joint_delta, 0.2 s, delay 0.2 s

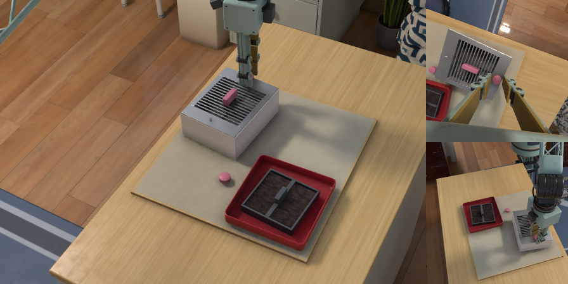R joints 18 59 66 0 56 -119, 974 -305 919, 0 0 -100, 98 20 0, 35. Torso joints 159. Camera -131 -905 2001, 58 37 -73, 50 -86 -5

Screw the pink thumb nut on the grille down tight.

R500501499500501452485
